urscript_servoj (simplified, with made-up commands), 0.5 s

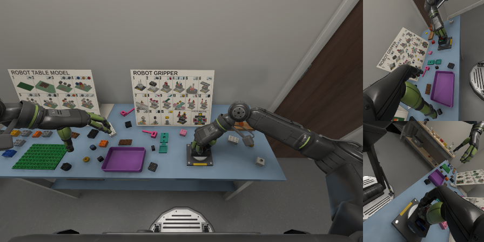R joints 57 45 -66 110 99 -70 -50, 366 -86 907, -3 5 -100, -25 97 5, 3, tips 15 38 124, 23 55 125, 6 57 124, -10 43 56, -22 42 51. L joints 79 96 -71 129 108 -61 -20, 337 304 1039, 0 0 -100, -63 77 0, 96, tips 15 12 123, 21 -106 124, 4 -106 125, -13 -107 122, -28 -104 102. Torso joints 435. Base. Head 0 49. Camera 100 1 1401, 66 0 -75, 0 -100 0
right: servoj([0.9967, 0.7932, -1.1604, 1.9169, 1.7221, -1.2144, -0.8709])
right: rq_move(246)
right: set_thumb([0.015, 0.038, 0.124])
right: set_index([0.023, 0.055, 0.125])
right: set_middle([0.006, 0.057, 0.124])
right: set_ring([-0.010, 0.043, 0.056])
right: set_little([-0.022, 0.042, 0.051])
left: servoj([1.3864, 1.6710, -1.2346, 2.2469, 1.8822, -1.0670, -0.3411])
left: rq_move(0)
left: set_thumb([0.015, 0.012, 0.123])
left: set_index([0.021, -0.106, 0.124])
left: set_middle([0.004, -0.106, 0.125])
left: set_ring([-0.013, -0.107, 0.122])
left: set_little([-0.028, -0.104, 0.102])
set_torso([0.435])
set_base([0.000, 0.000, 0.0000])
set_head([-0.0001, 0.8508])

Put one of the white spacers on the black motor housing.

right: rq_move(234)
right: set_thumb([0.015, 0.035, 0.124])
right: set_index([0.023, 0.059, 0.124])
right: set_middle([0.006, 0.060, 0.124])
right: set_ring([-0.010, 0.042, 0.056])
right: set_little([-0.021, 0.041, 0.052])
set_base([0.000, 0.000, 0.0001])
set_head([-0.0017, 0.8499])
